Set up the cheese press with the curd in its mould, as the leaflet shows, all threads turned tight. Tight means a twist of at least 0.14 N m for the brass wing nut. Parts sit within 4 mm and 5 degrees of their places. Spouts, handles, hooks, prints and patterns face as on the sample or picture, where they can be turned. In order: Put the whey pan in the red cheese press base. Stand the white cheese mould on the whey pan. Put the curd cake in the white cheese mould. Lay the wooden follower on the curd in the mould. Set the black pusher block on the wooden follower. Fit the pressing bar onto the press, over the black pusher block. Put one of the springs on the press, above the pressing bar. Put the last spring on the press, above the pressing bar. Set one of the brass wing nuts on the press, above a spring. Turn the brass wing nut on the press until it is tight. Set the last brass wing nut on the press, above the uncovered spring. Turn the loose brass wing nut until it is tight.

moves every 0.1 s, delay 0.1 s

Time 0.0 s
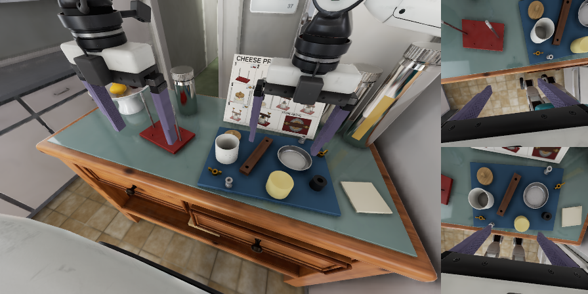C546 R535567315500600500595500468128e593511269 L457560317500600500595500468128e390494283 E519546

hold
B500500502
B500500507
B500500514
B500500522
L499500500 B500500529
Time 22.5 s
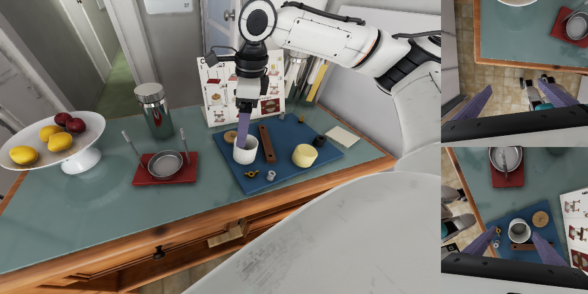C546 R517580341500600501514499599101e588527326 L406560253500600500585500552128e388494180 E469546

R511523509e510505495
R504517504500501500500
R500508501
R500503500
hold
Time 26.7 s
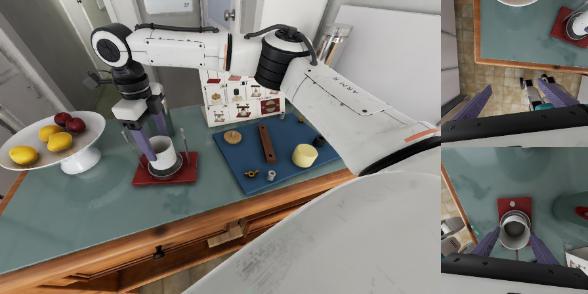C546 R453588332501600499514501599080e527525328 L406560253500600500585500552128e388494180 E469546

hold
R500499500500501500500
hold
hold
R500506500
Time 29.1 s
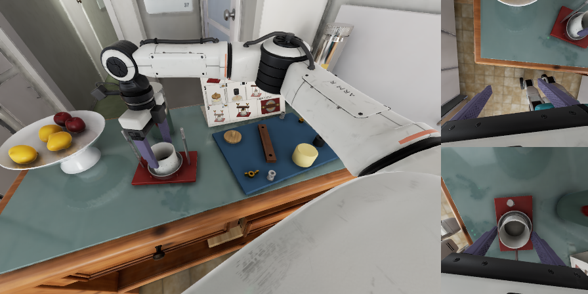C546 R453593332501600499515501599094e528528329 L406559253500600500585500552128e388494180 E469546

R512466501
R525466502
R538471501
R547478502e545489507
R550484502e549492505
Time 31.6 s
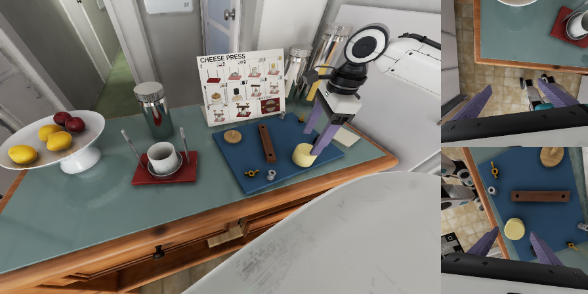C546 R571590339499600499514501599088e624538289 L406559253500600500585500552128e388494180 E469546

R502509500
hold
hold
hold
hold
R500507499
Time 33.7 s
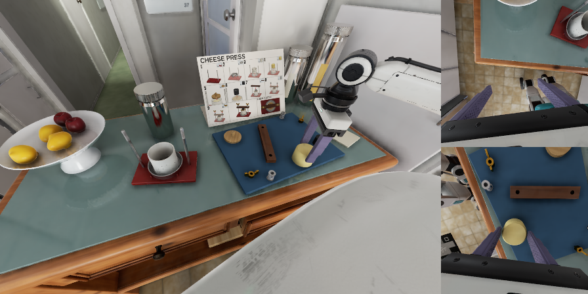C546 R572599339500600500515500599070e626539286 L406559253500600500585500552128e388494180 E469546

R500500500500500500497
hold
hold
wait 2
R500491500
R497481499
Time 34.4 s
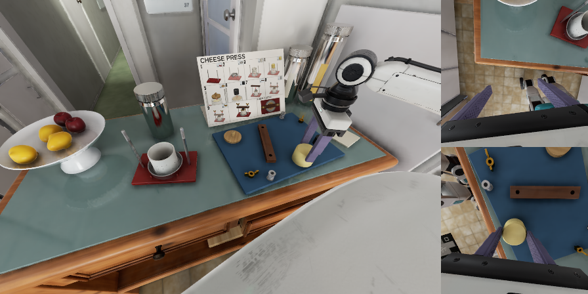C546 R572599339500600500515500599068e626539286 L406559253500600500585500552128e388494180 E469546

R489472498
R479465496
R468464492
R460467489
R455472487
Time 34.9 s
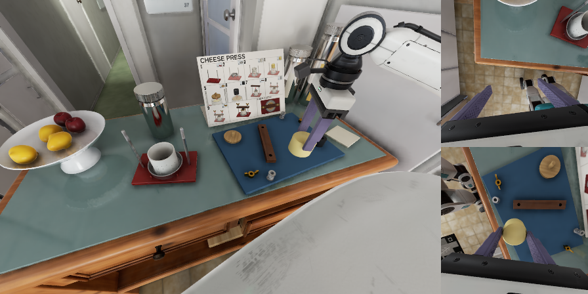C546 R561582337500600501515499599068e622537294 L406559253500600500585500552128e388494180 E469546

R452475487e473483534
R451479486
R450481485
R449484484
R449485484
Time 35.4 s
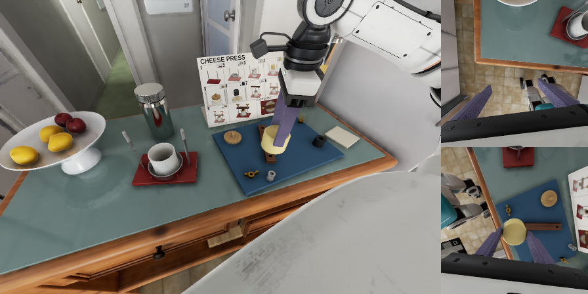C546 R535571329500600501515499599068e606529313 L406560253500600500585500552128e387494181 E469546

R449486484e456479525
R448487485e453478521
R448488486e451481518
R447490488e449482514
R446491489e448483510
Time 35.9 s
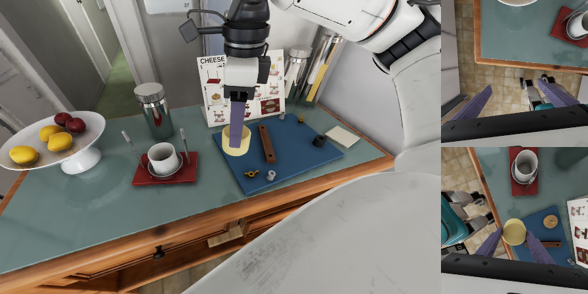C546 R506563320500600501515499599068e581518327 L406560253500600500585500552128e388494180 E469546

R446493491e447486506
R446495495e447489502
R445497499e448493499
R446502506e450498497
R448507514e454501495
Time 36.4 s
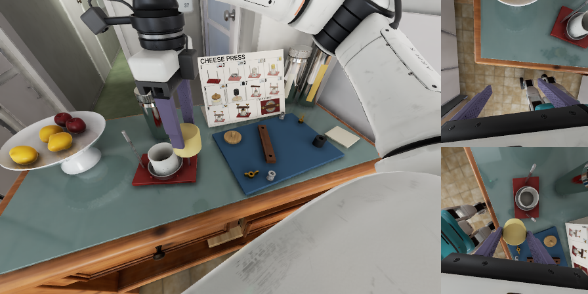C546 R476560317501600500515500599068e551510329 L406560253500600500585500552128e388494181 E469546

R453514523e459505494
R460520529
R471526528
R482528524
R491524516
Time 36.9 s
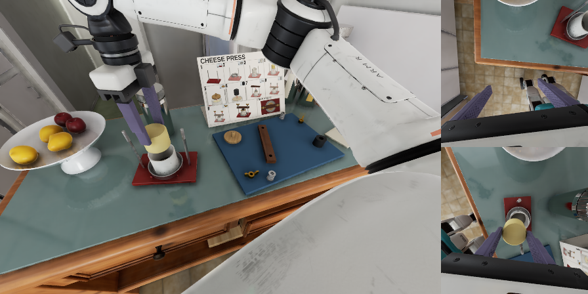C546 R455571329501600500515500599068e529514326 L406560253500600500585500552128e388494180 E469546

R497518508
R500510504
R501503502
hold
hold
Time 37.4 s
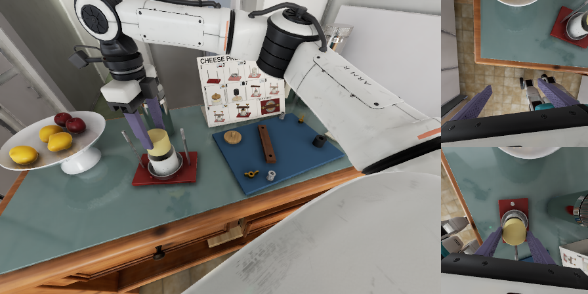C546 R453577332500600500515500599068e527519327 L406560253500600500585500552128e388494180 E469546

R501505500
R501510501501500499500
R500513501
R499514499
R500518499
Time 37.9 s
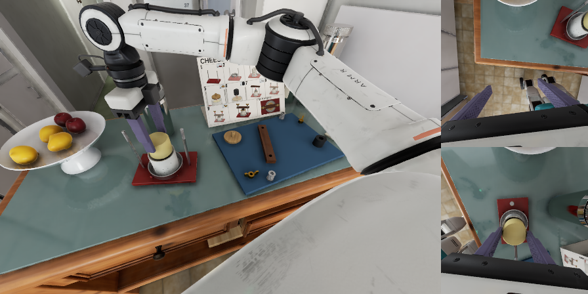C546 R453582332501600501515499599068e527521328 L406560253500600500585500552128e388494180 E469546

R501521501e502507502
R500519500
R500514500
R500507500
hold
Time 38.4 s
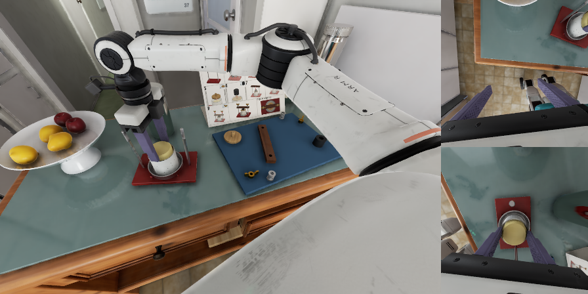C546 R453591332501600501514499599068e528525328 L406560253500600500585500552128e388494180 E469546

R500500500
hold
R500500500500500500503
hold
R500500500500500500514
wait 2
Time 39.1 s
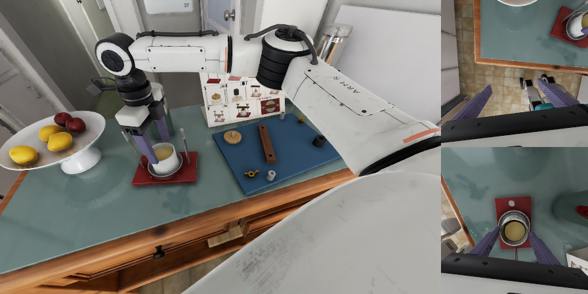C546 R453591332501600501515499599082e528525329 L406560253500600500585500552128e388494180 E469546

hold
R501492500
R501483501500500500497
R504473504
R508466507
R515462512
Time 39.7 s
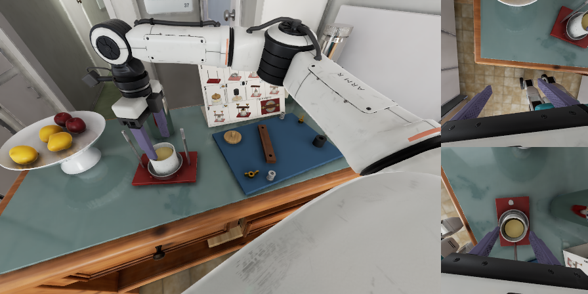C546 R454584333501600501515499599082e528522328 L406560253500600500585500552128e388494180 E469546

R521462517499500500497e517481500
R528467522
R534474525500500500497
R538486527
R541496527500500499497
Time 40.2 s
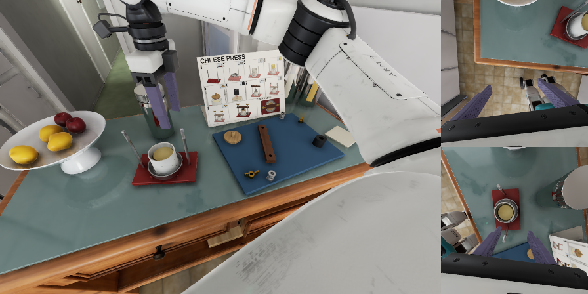C546 R467566343500600501514499599073e539514329 L406560253500600500585500552128e388494180 E469546

R542506526e534506505
R541514524500500500497e536507504
R540520523e537511502
R539525521500500500497e534514501
R537528520
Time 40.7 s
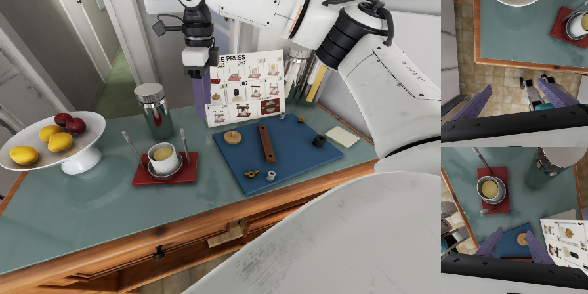C546 R489570357500600501514499599067e558518332 L406560253500600500585500552128e387494180 E469546

R535530518500500499497
R533533517
R529535515500500500497
R521534511
R513531507500500500497
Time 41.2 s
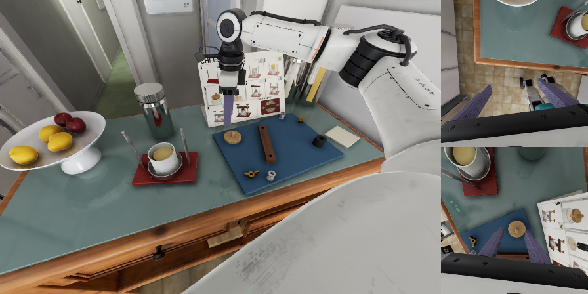C546 R508587367500600500514500599058e574527331 L406560253500600500585500552128e388494180 E469546

R506524503e505506499
R503516501500500500497
R501508501
R500503501500500500497
hold
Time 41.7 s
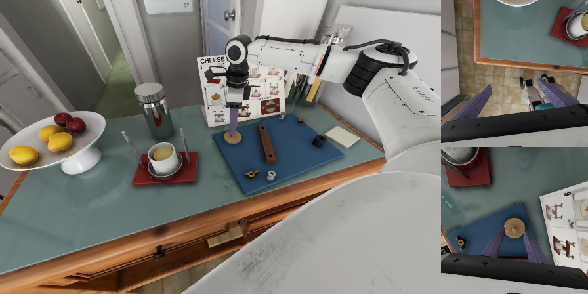C546 R512599369500600500514500599052e577531331 L406560253500600500585500552128e388494180 E469546

R500499499500500500497
hold
R500500500500500500497
hold
R500503500500501500491
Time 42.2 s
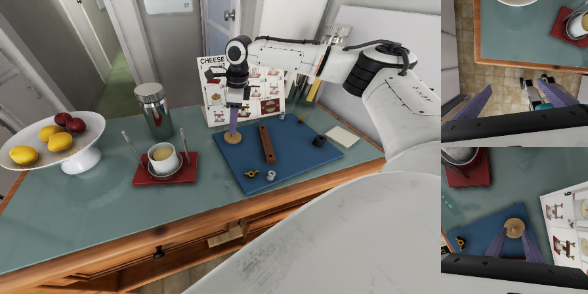C546 R512599369500600500514500599043e576531331 L406560253500600500585500552128e388494180 E469546

R500510499
R501517499500500499490
R500520499
R499517500
R500509500
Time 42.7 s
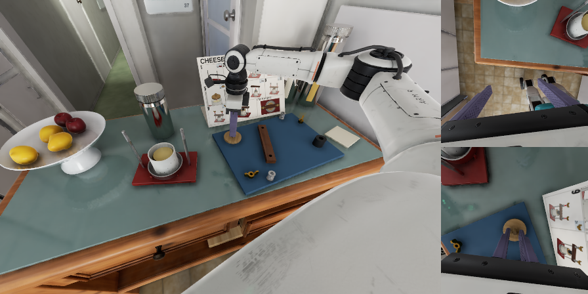C546 R512605369501600500515500599024e576534331 L406560253500600500585500552128e388494180 E469546

hold
hold
R500500500500500501486
hold
hold
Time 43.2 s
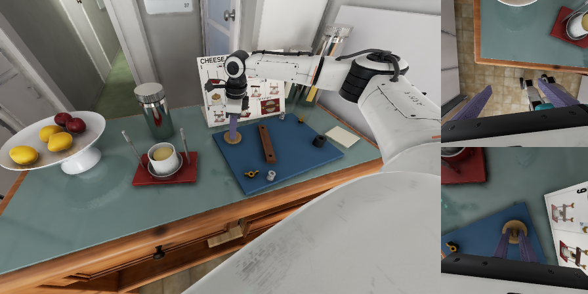C546 R512607369500600500515500599024e576535331 L406560253500600500585500552128e388494180 E469546

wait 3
R500500500500500500496
hold
hold
R500491500
R498481499
R493471496
